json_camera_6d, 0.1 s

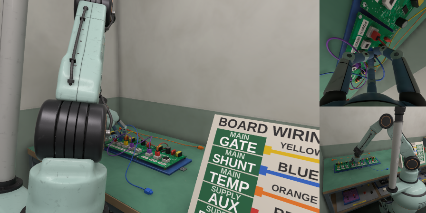R -184 132 1043, 35 72 60, 53 -68 51, 6, tips 0 -5 140, 14 2 145, -14 2 144. Base. Camera 401, 1 -98 -19
{"arm": {"position": [-0.184, 0.132, 1.043], "rotation": [-0.772, -0.136, 0.620, 0.530, -0.677, 0.511], "gripper": 0.006, "thumb": [0.000, -0.005, 0.140], "index": [0.014, 0.002, 0.145], "middle": [-0.014, 0.002, 0.144]}, "base": [0.000, 0.000, 0.000]}

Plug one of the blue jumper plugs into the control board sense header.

{"arm": {"position": [-0.185, 0.134, 1.042], "rotation": [-0.773, -0.136, 0.620, 0.530, -0.676, 0.512], "gripper": 0.004, "thumb": [0.000, 0.002, 0.136], "index": [-0.012, -0.007, 0.128], "middle": [0.011, -0.007, 0.129]}, "base": [0.000, 0.000, 0.000]}
